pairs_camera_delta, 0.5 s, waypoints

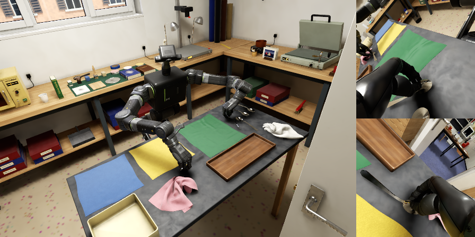R 38 245 1075, 8 84 54, 74 32 -60, 0, tips 15 39 124, 24 50 125, 6 52 124, -10 42 56, -22 42 51. L 336 -16 1436, 8 84 54, 94 -25 24, 0, tips 16 -40 124, 24 -53 124, 6 -51 125, -10 -41 56, -22 -42 51. Base. Camera 823, -8 -84 -54

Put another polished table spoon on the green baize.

R: position x=-2 y=-15 z=-9 rotation rx=+0.0 ry=+0.0 rz=-0.1 thumb thumb_x=+2 thumb_y=+16 thumb_z=-6 index index_x=-3 index_y=-8 index_z=-4 middle middle_x=+0 middle_y=-7 middle_z=-4 ring ring_x=+0 ring_y=+1 ring_z=-1 little little_x=+0 little_y=+0 little_z=-1 | L: position x=-2 y=-14 z=-9 grip=+1 thumb thumb_x=+1 thumb_y=-17 thumb_z=-7 index index_x=-1 index_y=+5 index_z=-2 middle middle_x=-1 middle_y=+9 middle_z=-5 ring ring_x=+0 ring_y=-2 ring_z=-1 little little_x=+0 little_y=+0 little_z=+0 | base forward=+0 left=+0 turn_left=+0.0
